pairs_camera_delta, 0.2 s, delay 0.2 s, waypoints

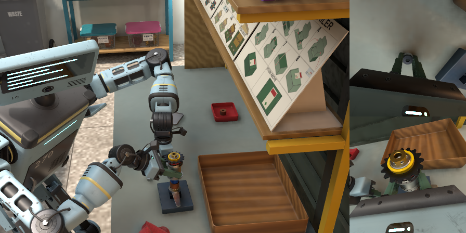R 3 185 1458, 84 29 47, 27 52 -81, 44. L -40 194 1667, 2 85 53, 27 50 -82, 24. Base. Camera 1062, -1 -85 -53

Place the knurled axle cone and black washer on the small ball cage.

R: position x=-1 y=+23 z=+13 rotation rx=-0.1 ry=+0.6 rz=+0.4 grip=-8 | L: position x=+0 y=+0 z=+0 rotation rx=+0.0 ry=+0.0 rz=-0.2 grip=-6 | base forward=+0 left=+0 turn_left=+0.0
